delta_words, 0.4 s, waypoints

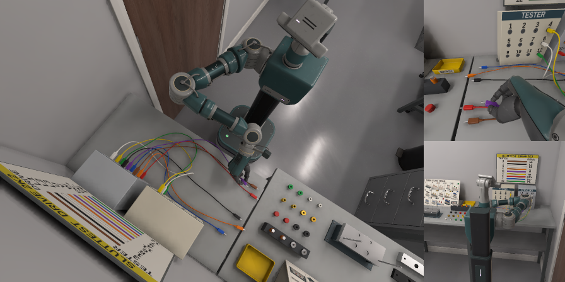R 197 939 113, 36 80 -48, -83 3 -56, 0, tips 15 37 124, 16 58 125, 7 45 63, -10 41 56, -22 41 51. Base. Camera 1003, 6 95 29, 100 -6 0

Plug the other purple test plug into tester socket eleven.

R left 95 up 15 near 5 tipaway 1 cw 24 tipright 1 open 1t503526489i505475488m500500500r500501499l500501499 B500500500
